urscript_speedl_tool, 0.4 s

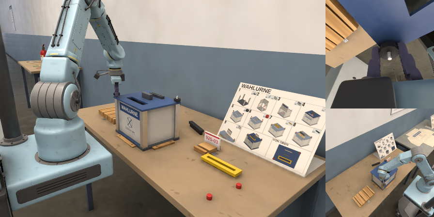R -231 288 1149, 0 100 -1, 25 -1 -97, 30. Camera 1297, 0 31 95, 100 -1 0

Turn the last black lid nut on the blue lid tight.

speedl(in_tool([0.028, 0.014, 0.001, 0.00, -0.02, 2.24]), a=5)
rq_move(255)
